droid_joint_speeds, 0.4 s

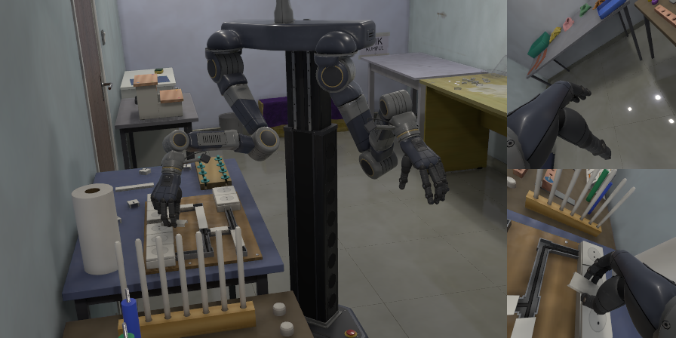R joints -67 38 86 98 -11 -73 -49, 496 -115 86, -1 0 -100, 93 36 -1, 23, tips 15 26 124, 24 63 126, 6 64 125, -10 43 56, -22 42 51. L joints 105 27 -49 120 16 -99 16, 268 538 215, 0 0 -100, -50 -87 0, 96, tips 15 12 123, 21 -106 124, 4 -106 125, -13 -107 122, -28 -104 102. Torso joints 653. Base. Camera 1607 1015 772, -76 -56 -33, -58 81 -6

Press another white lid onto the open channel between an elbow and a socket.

[0.42, 0.26, -0.51, -0.73, 0.02, -0.03, -0.47, 0.91, 0.000, 0.000, 0.000, 0.000, 0.000, 0.000, 0.000, 0.000, 0.000, 0.000, 0.000, 0.000, 0.000, 0.000, 0.000, 0.00, 0.01, 0.01, 0.01, 0.01, -0.01, 0.00, 0.00, 0.000, 0.000, 0.000, 0.000, 0.000, 0.000, 0.000, 0.000, 0.000, 0.000, 0.000, 0.000, 0.000, 0.000, 0.000, -0.003, 0.000, 0.000, 0.000]
